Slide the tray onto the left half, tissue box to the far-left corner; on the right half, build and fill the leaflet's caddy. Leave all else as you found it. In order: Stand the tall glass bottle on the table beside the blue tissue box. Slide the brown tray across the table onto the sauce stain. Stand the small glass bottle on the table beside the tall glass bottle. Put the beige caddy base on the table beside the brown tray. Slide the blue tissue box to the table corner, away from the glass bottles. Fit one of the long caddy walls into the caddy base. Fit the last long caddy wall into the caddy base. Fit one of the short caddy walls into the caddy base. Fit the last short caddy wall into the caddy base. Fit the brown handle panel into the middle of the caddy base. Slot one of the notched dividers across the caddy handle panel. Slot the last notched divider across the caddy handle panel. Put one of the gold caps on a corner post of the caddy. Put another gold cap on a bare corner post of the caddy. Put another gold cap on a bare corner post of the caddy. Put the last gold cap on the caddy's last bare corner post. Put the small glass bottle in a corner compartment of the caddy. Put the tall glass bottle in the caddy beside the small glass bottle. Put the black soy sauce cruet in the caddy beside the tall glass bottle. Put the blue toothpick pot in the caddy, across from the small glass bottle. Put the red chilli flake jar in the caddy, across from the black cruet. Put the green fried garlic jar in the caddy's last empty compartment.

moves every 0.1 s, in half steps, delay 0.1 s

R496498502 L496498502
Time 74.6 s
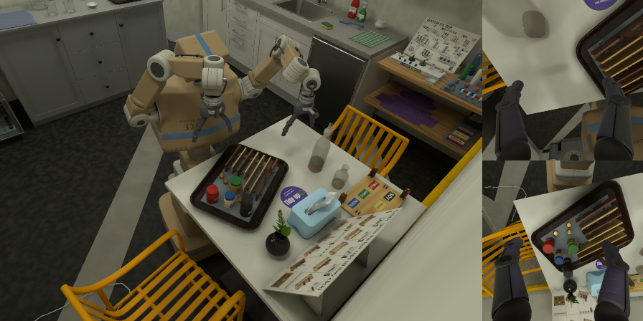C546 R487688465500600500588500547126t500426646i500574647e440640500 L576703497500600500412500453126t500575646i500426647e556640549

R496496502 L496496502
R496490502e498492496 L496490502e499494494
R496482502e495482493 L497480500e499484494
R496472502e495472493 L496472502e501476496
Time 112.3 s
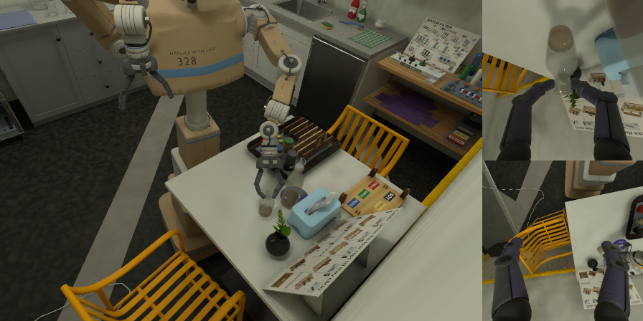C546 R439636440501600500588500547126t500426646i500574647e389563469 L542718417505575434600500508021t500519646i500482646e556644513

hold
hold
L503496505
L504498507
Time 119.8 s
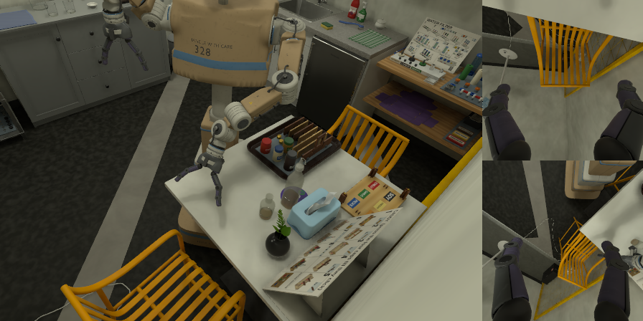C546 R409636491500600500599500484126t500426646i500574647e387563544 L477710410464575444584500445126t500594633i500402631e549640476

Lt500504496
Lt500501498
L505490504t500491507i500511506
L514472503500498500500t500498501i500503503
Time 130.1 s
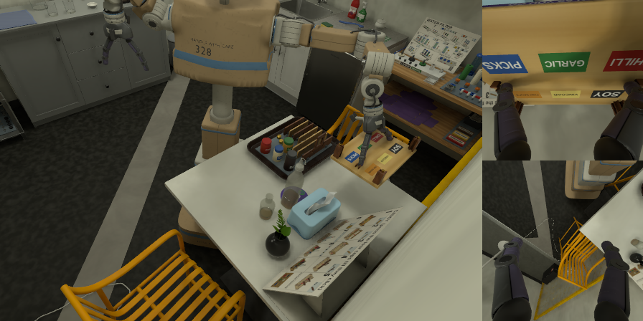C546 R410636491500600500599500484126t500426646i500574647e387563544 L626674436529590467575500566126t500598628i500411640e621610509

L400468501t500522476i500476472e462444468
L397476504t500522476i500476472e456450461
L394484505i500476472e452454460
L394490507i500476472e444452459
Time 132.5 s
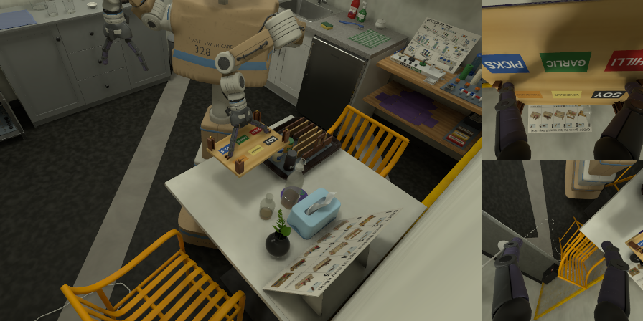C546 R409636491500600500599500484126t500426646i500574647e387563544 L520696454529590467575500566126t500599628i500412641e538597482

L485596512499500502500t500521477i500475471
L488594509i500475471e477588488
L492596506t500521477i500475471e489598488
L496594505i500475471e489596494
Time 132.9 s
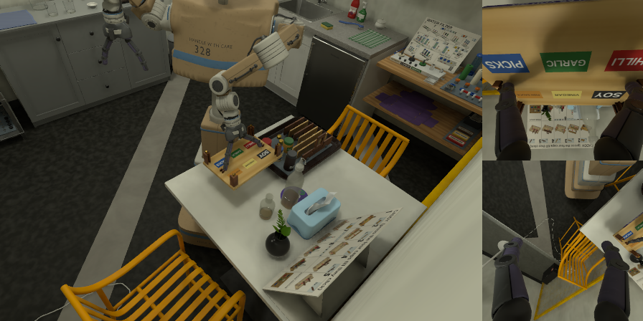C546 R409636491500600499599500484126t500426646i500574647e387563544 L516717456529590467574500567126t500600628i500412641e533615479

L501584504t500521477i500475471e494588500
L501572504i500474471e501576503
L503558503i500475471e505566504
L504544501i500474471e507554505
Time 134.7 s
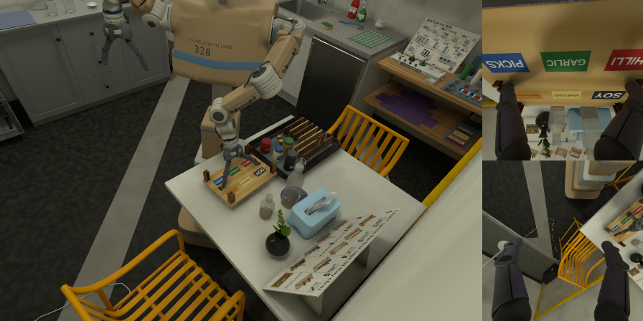C546 R409636491500600500599500484126t500426646i500574647e387563544 L516739456529590467575501566126t500599628i500412641e533638480

L499522497496504505500i500475471
L498526499496504505500i500475472e507528505
L502524501497502503500i500475472e509530505
L502518501t500521478i500475472e509526505
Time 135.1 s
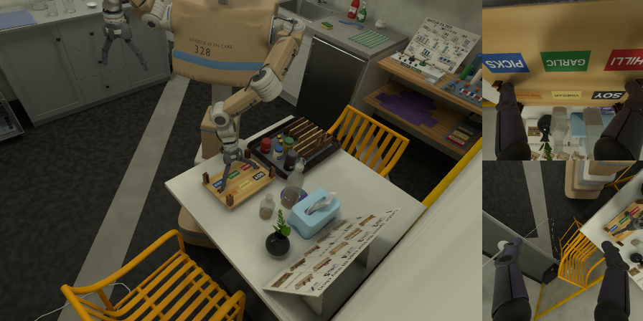C546 R409636491500600500599500484126t500426646i500574647e387563544 L515745455526590464576504565126t500599628i500412641e534643481

L501512503i500475472e507520505
Li500475472
Li500475471
Li500475471
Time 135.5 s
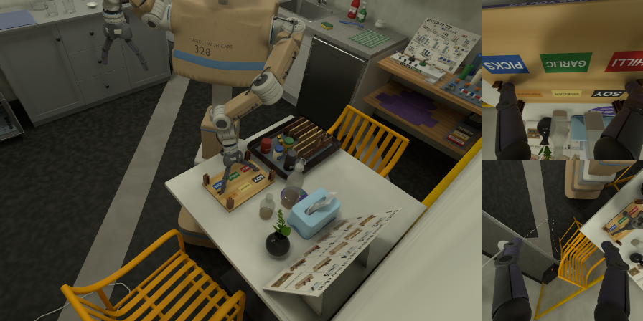C546 R409636491500600500599500484126t500426646i500574647e387563544 L515746455526590464576504565126t500599628i500412641e535646482

Li500475472
Lt500520478i500475472
Lt500517483i500481479
Lt500495506i500499496
Lt500491508i500501498
Lt500489509i500502499
Lt500489507
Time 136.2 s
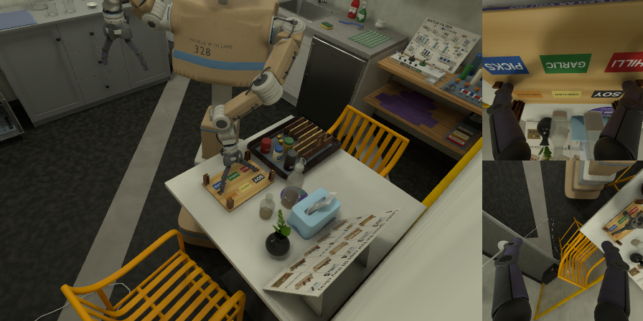C546 R409636491500600499599500484126t500426646i500574647e387563544 L515746455526590464576504565126t500596632i500413639e535646482

L503498499t500490507
Lt500493504i500505502
Lt500489506i500513506
Lt500484508i500521508
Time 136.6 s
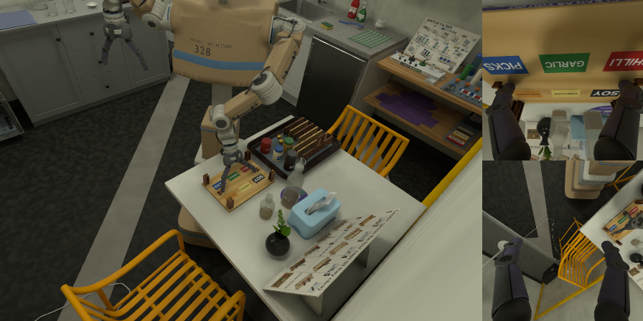C546 R409636491500600500599500484126t500426646i500574647e387563544 L515746455526590465576503565126t500593634i500417641e534646482

L502498501t500482509i500524508
L504496501t500482509i500524508
L504494501
L504490499t500487507i500509503
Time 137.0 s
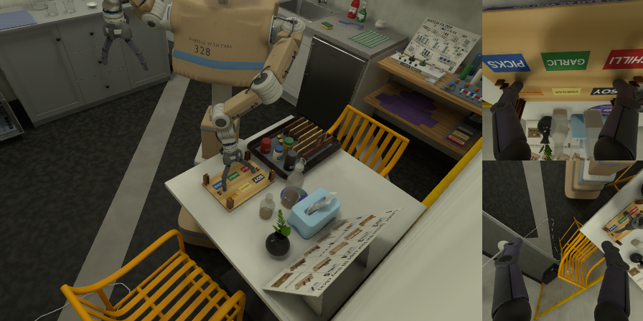C546 R409636491500600499599500484126t500426646i500574647e387563544 L515744455526590464576504565126t500584639i500430646e535644481

L504490499t500493504i500499500
Lt500499501i500491497
Lt500509496i500480492
Lt500511495
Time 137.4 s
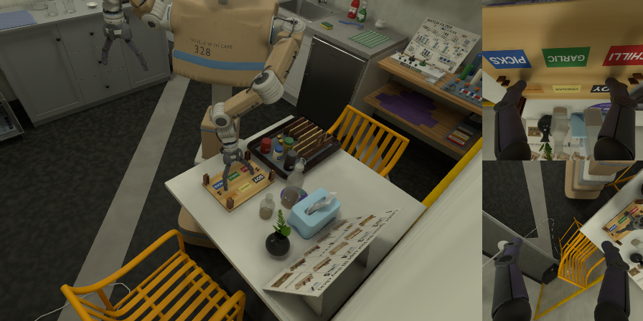C546 R409636491500600500599500484126t500426646i500574647e387563544 L515743455526590464576504565126t500580642i500426645e535644481

Lt500506497
hold
hold
hold
hold
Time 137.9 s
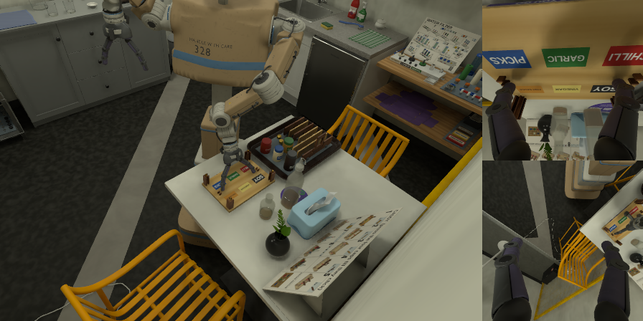C546 R409636491500600500599500484126t500426646i500574647e387563544 L515743455526590464576504565126t500586639i500415640e535644481

L503476503t500493504i500505503
L503456503t500494504
L509444503500502500500
L522444510502508501500t500499500i500503501
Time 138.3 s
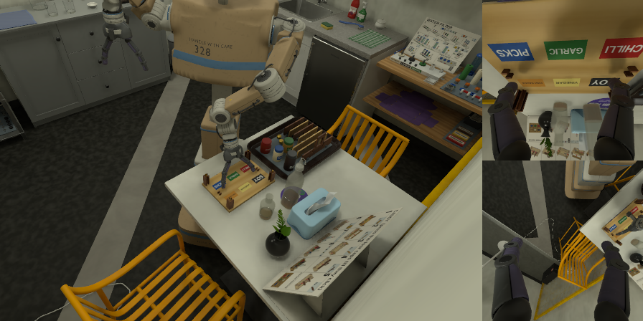C546 R409636491500600500599500484126t500426646i500574647e387563544 L515737455525590464577505564126t500580643i500419643e537639479

L549442517502518501500t500491504i500515506
L575444522504530501500t500498501i500504502e586438473
L591452523504536499500t500491503i500515505e602436476
L598456524506538500500t500504499i500493498e619444486
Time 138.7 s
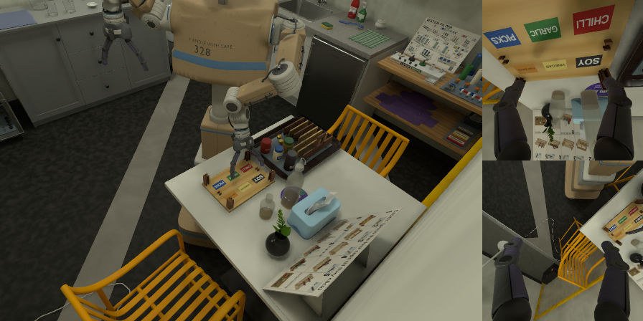C546 R409636491500600500599500484126t500426646i500574647e387563544 L528726458517590461587505549126t500575645i500428646e554628474

L595464518506538500500e626454502
L593468513506540500500t500506498e641462515
L588470508506540500500i500496498e659482536
L585472500506538500500e666500558
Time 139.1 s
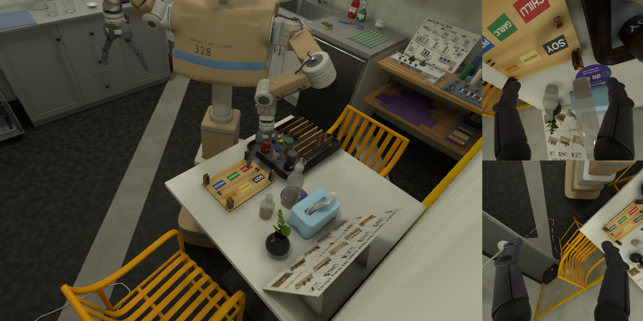C546 R409636491500600500599500484126t500426646i500574647e387563544 L546719461506592461597503523126t500579644i500421644e582620477

L583474493506538500500e657504578
L583472487504540499500e637496586
L577474480503540499500e606492586
L574474475503542499500e587500583
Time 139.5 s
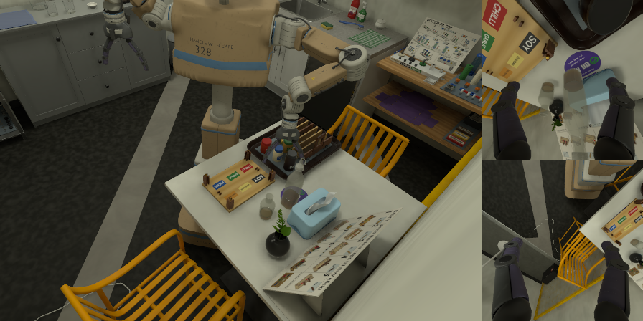C546 R410636491500600500599500484126t500426646i500574647e387563544 L563714458496593464600503496126t500579643i500421644e611620494

L572476470505542498500e564506571
L572476464505540498500
L568478456503540497500
L564480450503540497500
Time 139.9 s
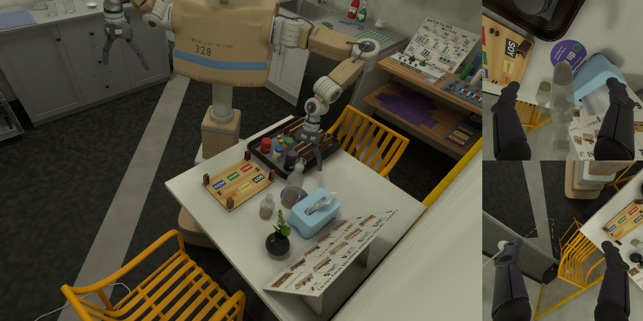C546 R410636491500600500599500484126t500426646i500574647e387563544 L577710451488595470595502468126t500579643i500421644e621620506

L561482445504540495500
L558486442504540495500
L557488435502540494500
L556494431502540494500
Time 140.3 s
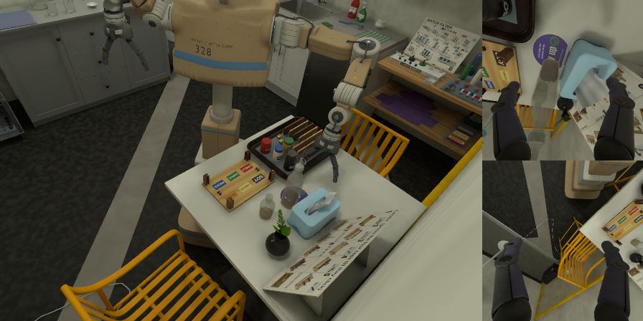C546 R410636491500600499599500484126t500426646i500574647e387563544 L590708438482596477582502442126t500579643i500421644e618619502

L550504429502538494500
L545516431501534496500
L529530449499524496500
L514542471498514495500
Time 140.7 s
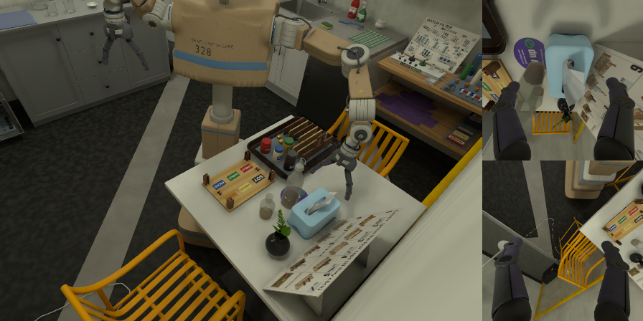C546 R409636491500600500599500484126t500426646i500574647e387563544 L599711424479596484566502425126t500579643i500421644e604622488

L506542489
L502532501
L501516504
hold
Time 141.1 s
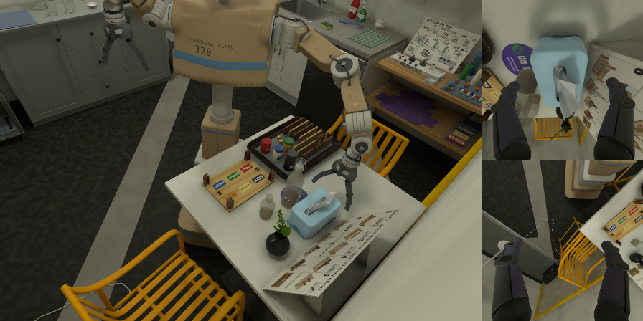C546 R410636491500600499599500484126t500426646i500574647e387563544 L600719423480597484564500423126t500579643i500421644e600627486

L497498503
L497498503500500500500
hold
hold
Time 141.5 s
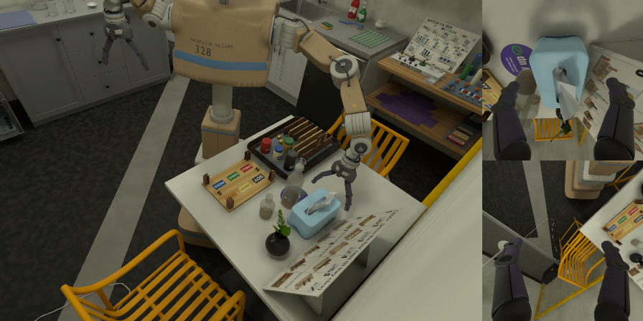C546 R409636491500600500599500484126t500426646i500574647e387563544 L600719422480597484564500423126t500579643i500421644e600628485

L490506503
L485520499500502500500
L480532497
L480536495498502499500
